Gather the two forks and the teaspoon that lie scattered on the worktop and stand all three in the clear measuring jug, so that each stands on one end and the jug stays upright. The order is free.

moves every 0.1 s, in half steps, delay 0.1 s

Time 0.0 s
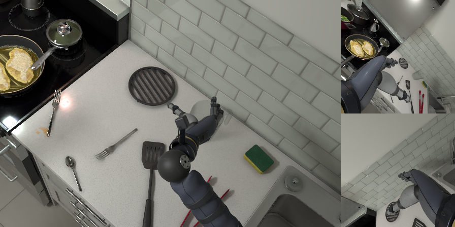C558 R541721391478537590597504522096t515488623i521606624m504606625r487607622l472604602e574748296 L399742396596529496503475403096t515512623i521394624m504394625r487393622l472396602e326783328

hold
Rm500498500
Ri498500500m500481499r500489501l500498501
Ri496500500m500456485r500458494l502476507
Ri495500500m502445462r502437467l506446496
Rm502458456r503449447l507439468
Ri498500500m502482469r502476456l505461455
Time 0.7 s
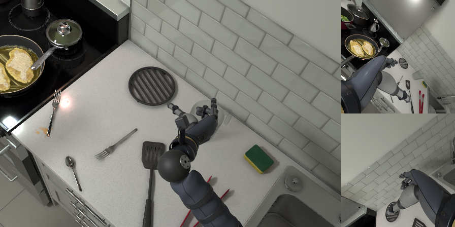C558 R541721391478537590597504522077t515488623i517605624m505553600r488551603l476563606e574748296 L399742396596529496503475403096t515512623i521394624m504394625r487393622l472396602e326783328

Rr501496479l501489465
Rm500499494l500501483
Rm500500495r500500498
Rr500501496l501500497
R498502502499498496500
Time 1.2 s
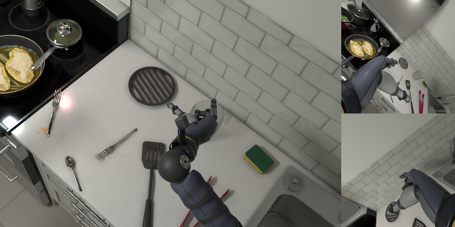C558 R541721391478537590597504522072t515488623i516605624m506544575r490539569l478539561e574748296 L399742396596529496503475403096t515512623i521394624m504394625r487393622l472396602e326783328

R497506507498496492500r500500498
R494510511497494486500r500500499
R491514516498490480500e498514509
R486516519497488474500e499524515
R481518525498484470500e495524517
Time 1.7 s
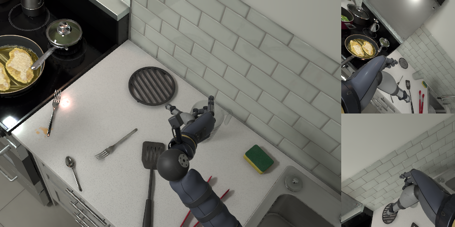C558 R539724394478542588596492528072t515488623i516605624m506544574r490540566l479539560e574750297 L399742396596529496503475403096t515512623i521394624m504394625r487393622l472396602e326783328

R475522528497482466500e495516515
R467524529496480462500e494522522
R461522529497480458500e493520526
R455522530499478455500
R449520531498478453500e494514528
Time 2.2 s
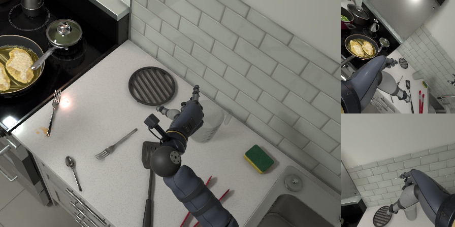C558 R531730401479552583581462544072t515488623i516605624m506544574r490540566l479539560e573755302 L399742396596529496503475403096t515512623i521394624m504394625r487393622l472396602e326783328

R447518528498478453500e491514533
R444516524500478453500e492506528
R445516522503478454500e491500524
R448512517503480458500e492500522
R453510512505484464500e490498522
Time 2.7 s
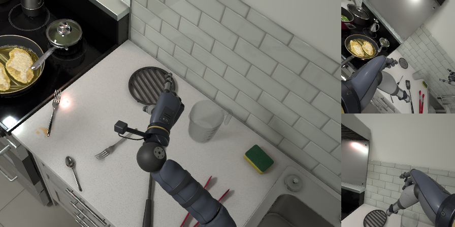C558 R517735408487559579548434557072t515488623i516605624m506544574r490540566l479539560e570758310 L399742396596529496503475403096t515512623i521394624m504394625r487393622l472396602e326783328

R459508511504486469500e492498520
R467506507503488475500e493498516
R478502505503492483500e499498506
R490500502
R498500500
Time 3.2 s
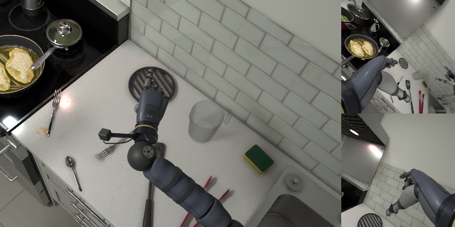C558 R509736410493559580525423559072t515488623i516605624m506544574r490540566l479539560e569757314 L399742396596529496503475403096t515512623i521394624m504394625r487393622l472396602e326783328

R500502500500500500500
hold
hold
R489510504501496494500t500505501i500495501
R475524509501490485500t500512501i500489501
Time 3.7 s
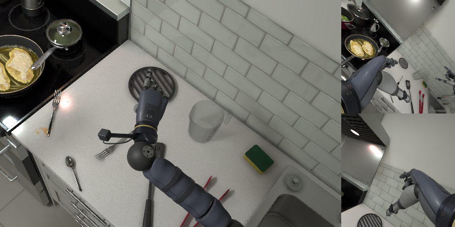C558 R509737410494559580524423559072t515488623i516605624m506544574r490540566l479539560e569758315 L399742396596529496503475403096t515512623i521394624m504394625r487393622l472396602e326783328

R457542519501484477500t500512501i500488501
R444556526502482471500t500513500i500487500
R435564530502480469500t500512500i500487500
R433564532502480469500t500513500i500487500
R433562531502480471500t500513500i500487500
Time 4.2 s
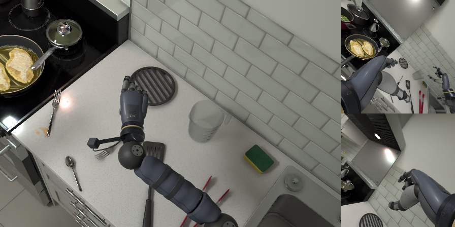C558 R495750416495560580496420560043t515507624i516585625m506544574r490540566l479539560e565764320 L399742396596529496503475403096t515512623i521394624m504394625r487393622l472396602e326783328

R433562531502480471500t500511500i500488500e473526536
R433562531502480469500t500510500i500488500
R433560531502480469500t500509500i500490500
R433560531502478469500t500509500i499496500
R433560531502478469500t500503500i499497500
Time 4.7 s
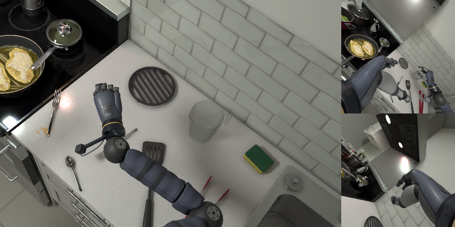C558 R477767425498559580463425555018t515523624i516567625m506544574r490540566l479539560e557772331 L399742396596529496503475403096t515512623i521394624m504394625r487393622l472396602e326783328

R433560531502480469500t500504500
R433562531500480469500t500506498i501492498m500500499r500500499l500500499
R435562530500480471500t500502500i500499500m501500500r500500499
R435562530500480471500m500500501r500501500e459498539
R435562530500480469500m500500501r500500501e456492542
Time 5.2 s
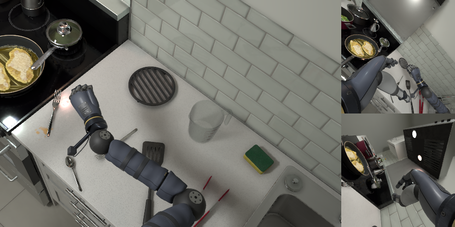C558 R460783433499559580434439544009t515530624i515563625m507544574r490540566l479539559e546776341 L399742396596529496503475403096t515512623i521394624m504394625r487393622l472396602e326783328

R436562528502480469500l500500501e454490542
R436566528500480469500e449490541
R439566529500480469500e445490540
R440568527500480469500e441484541
R442570525500480469500r500500499
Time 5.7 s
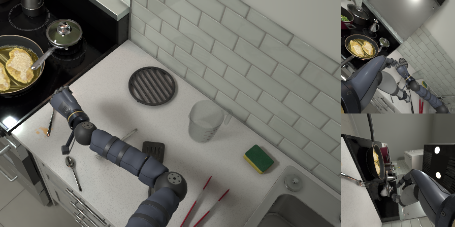C558 R443801441502559581413462530012t515528624i515565625m506544575r490540567l479539560e532773352 L399742396596529496503475403096t515512623i521394624m504394625r487393622l472396602e326783328

R444570526498480470500
R446574524498480470500
R455576520498480470500
R464576514498480470500
R480558510499484476500
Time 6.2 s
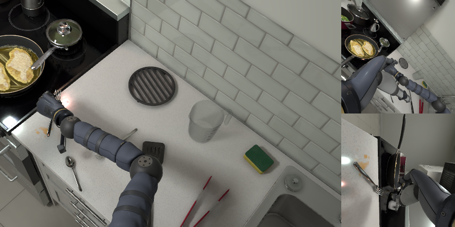C558 R429821448504559581401489513012t515528624i515565625m506544575r490540566l479539560e514768362 L399742396596529496503475403096t515512623i521394624m504394625r487393622l472396602e326783328

R491540504500488482500
R498520500500494490500
hold
hold
hold
R502518500
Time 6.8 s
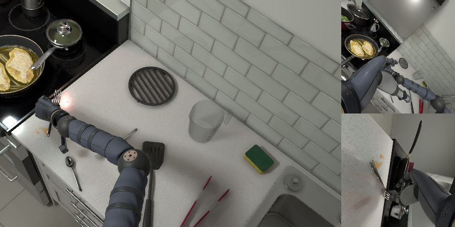C558 R427828449505559581400500506012t515528624i515565625m506544575r490540566l479539560e506765365 L399742396596529496503475403096t515512623i521394624m504394625r487393622l472396602e326783328

R502538500
R500546500
R500538500
R500530498
R500524500
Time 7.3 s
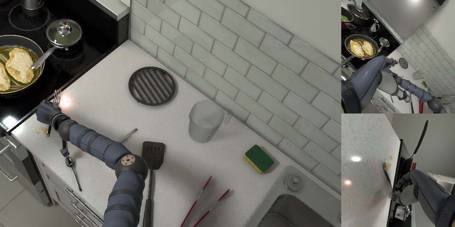C558 R427836449505559581400500506012t515528624i515565625m506544575r490540566l479539560e504772363 L399742396596529496503475403096t515512623i521394624m504394625r487393622l472396602e326783328

R500516500
R500510500
hold
hold
hold
